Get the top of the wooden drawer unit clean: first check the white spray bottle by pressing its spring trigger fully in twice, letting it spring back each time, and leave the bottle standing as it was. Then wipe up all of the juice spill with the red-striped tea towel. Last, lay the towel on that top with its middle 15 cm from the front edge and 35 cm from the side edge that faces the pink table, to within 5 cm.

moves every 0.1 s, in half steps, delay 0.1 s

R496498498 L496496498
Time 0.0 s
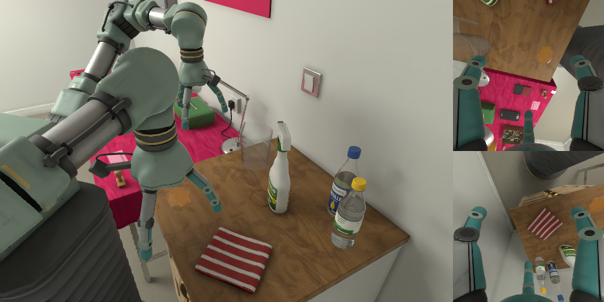C534 R469592339500600500530500595142t500418647i571541647m429541647e427550285 L472593440500600500470500404142t500582647i571459647m429459647e417538484

R496494498 L496492498
R496482498e502486504 L498482498e506484498
R498466498e502470502 L498468498e506468498
R498450498e502454502 L498450498e506452498
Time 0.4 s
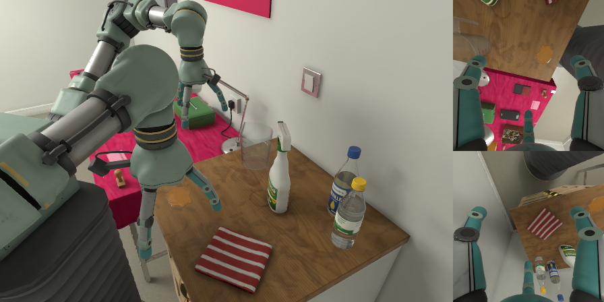C534 R469590339499600500530500595142t500418647i571541647m429541647e427549285 L472591440500600500470500404142t500582647i571459647m429459647e417537484

R496440498e500446504 L496438498e504446496
R496436498e499444506 L496434498e501444494
R496442498e501448506 L496440498e503446494
R498448498e502452504 L496448498e504450496
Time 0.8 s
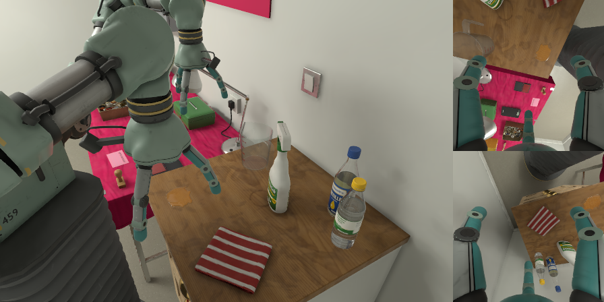C534 R469579339500600500530500595142t500418647i571541647m429541647e427539285 L472580440500600500470500405142t500582647i571459647m429459647e416527483

R498452498e502454502 L496452498e506452498
R498454498e504456502 L498452498e506454499
R496452498e504454502 L498452498e506452499
R496450498e504454502 L496450498e506450498
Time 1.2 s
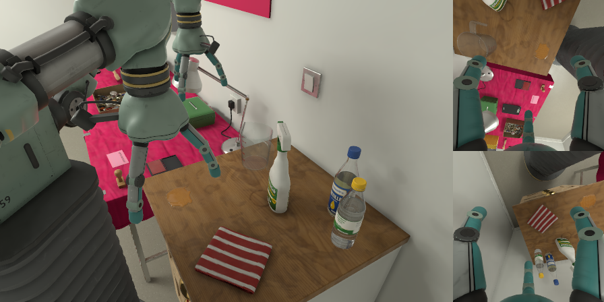C534 R469570339500600500530500595142t500418647i571541647m429541647e427530285 L472571440500600500470500404142t500582647i571459647m429459647e416518483

R496448498e502452502 L496450498e506450498
R496454498e504456502 L496452498e506454499
R496464498e506464498 L496462498e508460503
hold
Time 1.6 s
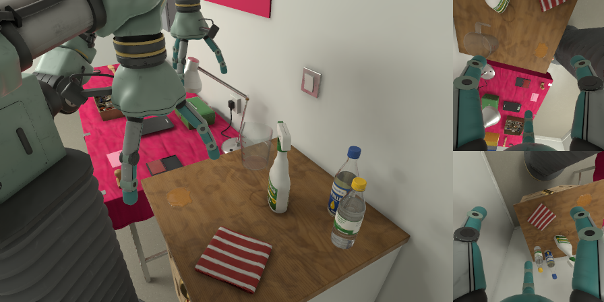C534 R469562339500600500530500595142t500418647i571541647m429541647e427521285 L472563440500600500470500404142t500582647i571459647m429459647e416509483

hold
hold
hold
R496494498
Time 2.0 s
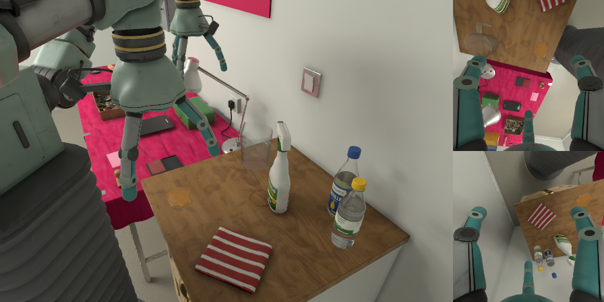C534 R469561339500600500530500595142t500418647i571541647m429541647e427519285 L472562440500600500470500405142t500582647i571459647m429459647e417506484

L496494498
Lt500499500i499501500m501501500
L497498506500492498500t500496501i495503502m505503502
L497500514498478496500t500498500i499501500m501501500
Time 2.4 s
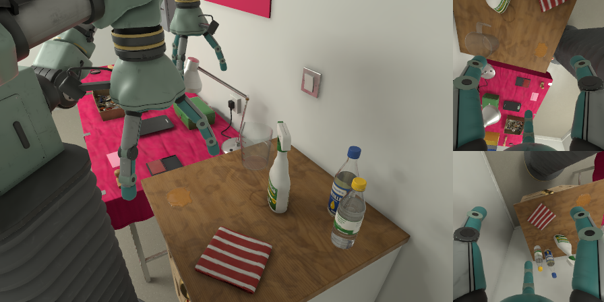C534 R469560339500600500530500595142t500418647i571541647m429541647e427519285 L472561440500600500471500404142t500581647i570460647m430460647e417506484

L499506530498458494500t500497501i496502502m504502502
L498512544495440492500t500488503i484509504m516509504
L497516554495430490500t500496499i498501499m502501499
L497516556493424491500t500499498i502499497m498499497
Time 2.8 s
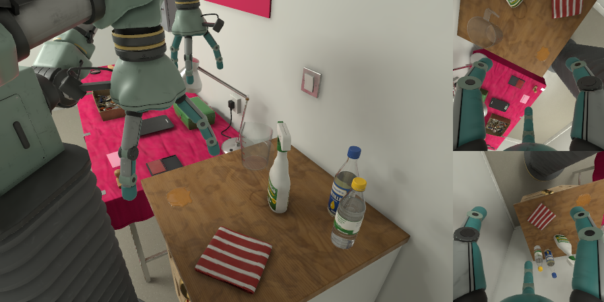C534 R469560339500600500530500595142t500418647i571541647m429541647e427519285 L472564446504600498499498400125t500572649i560465650m440465650e414510488

L498518552493422491500t500502498i504498497m496498497
L500520548491422491500i500500499m500500499e483548536
L504522544491424491500t500489502i486508503m514508503e487552535
L505526542489424493500t500498500i499500500m501500500
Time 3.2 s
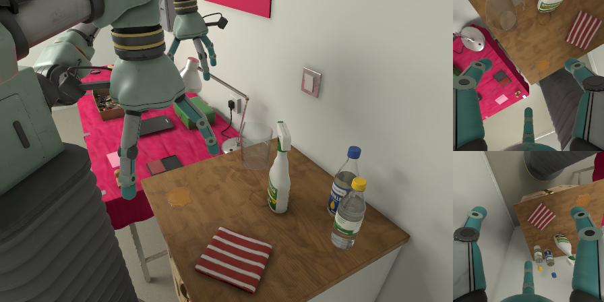C534 R469560339500600500530500595142t500418647i571541647m429541647e427519285 L473568456512599496547491412129t500573647i563464647m437464647e408518496

L505528540489424493500t500489501i489506502m511506502
L507530536487424493500t500503499i505497498m495497498
L508530529485424493500t500498500i495503500m505503500
L510532523483424493500t500506499i506497498m494497498
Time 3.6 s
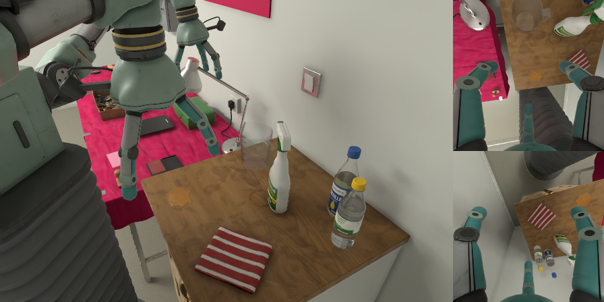C534 R469560339500600500530500595142t500418647i571541647m429541647e427519285 L475573463518598495582482445116t500567648i557467648m443467648e406528502

L512532519481424494500
L515534513481424494500
L519534508480424496500e513554513
L520534502478426496500
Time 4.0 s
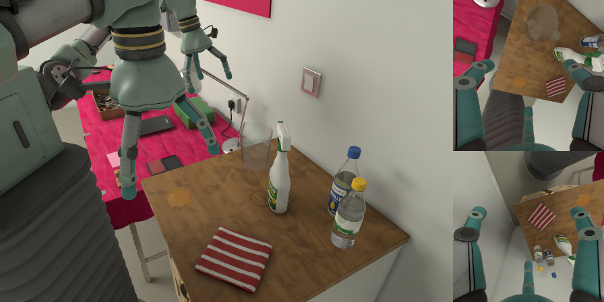C534 R469560339500600500530500595142t500418647i571541647m429541647e427519285 L479580467525597494597475493124t500571647i561465647m439465647e405537506

L522532496475426494500
L523530490475426494500
L527526482473426494500
L528524478471428494500
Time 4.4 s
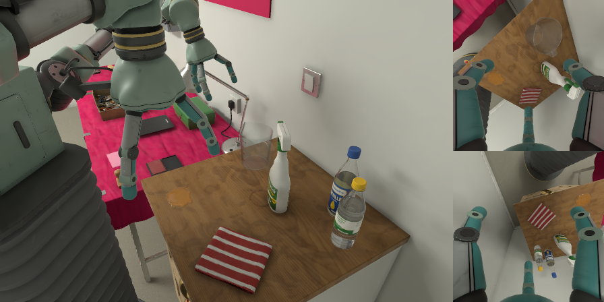C534 R469560339500600500530500595142t500418647i571541647m429541647e427519285 L484587466531595492587475542125t500571647i561465647m439465647e407546507

L532522471469428495500
L533520465469428493500
L537514457467430493500
L538510451465430493500
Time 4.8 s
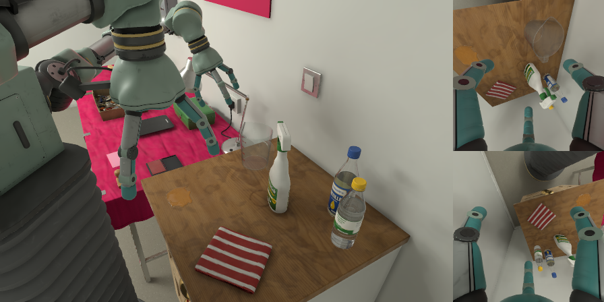C534 R469560339500600500530500595142t500418647i571541647m429541647e427519285 L491591461539592490558484580125t500571647i561465647m439465647e411552507

L538504445461432493500
L539498439459432491500
L539490435459434491500
L538486429457434492500
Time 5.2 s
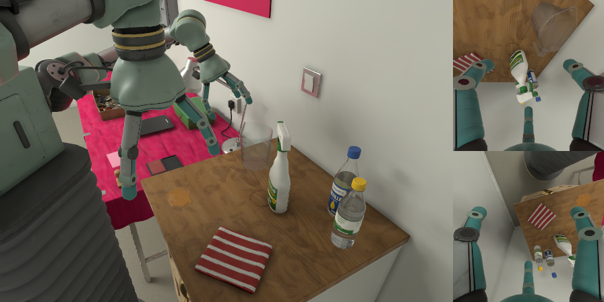C534 R469560339500600500530500595142t500418647i571541647m429541647e427519285 L499592450548587487517505598125t500571647i561465647m439465647e420561505

L540478422455436492500
L539472416453438490500e582556449
L539470414451442490500
L539470416453446490500
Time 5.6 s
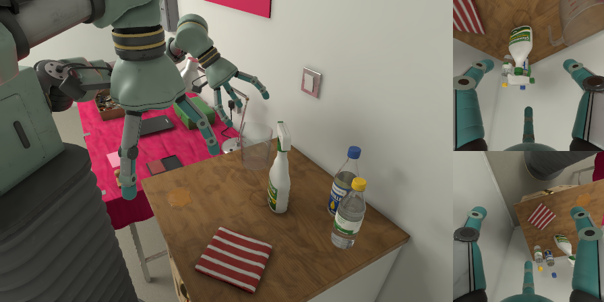C534 R469560339500600500530500595142t500418647i571541647m429541647e427519285 L507588436558580484479534592125t500571647i561465647m439465647e435573497

L547494436463458491500
L557522457475472494500
L557540481488486497500
L546540494
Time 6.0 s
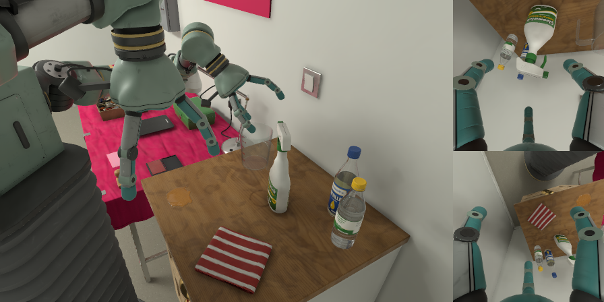C534 R469560339500600500530500595142t500418647i571541647m429541647e427519285 L517589425566574483460553574125t500571647i561465647m439465647e446581487

L526524502
L508508501500500498500
hold
hold
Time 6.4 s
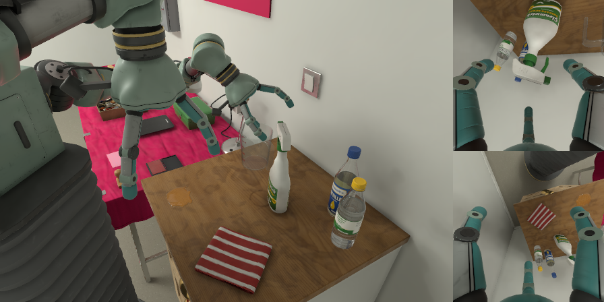C534 R469560339500600500530500595142t500418647i571541647m429541647e427519285 L522594425566573483459555573125t500571647i561465647m439465647e447585485

hold
hold
hold
hold
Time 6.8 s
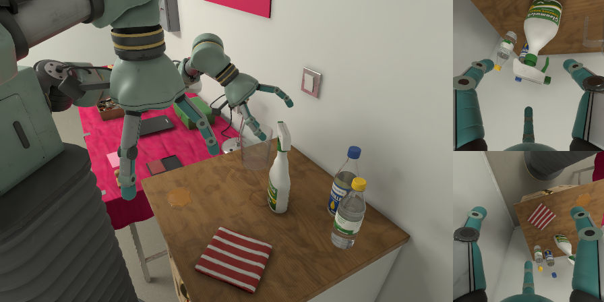C534 R469560339500600500530500595142t500418647i571541647m429541647e427519285 L522593425566573483459555573125t500571647i561465647m439465647e447585485

L496494498
hold
L494494497
hold
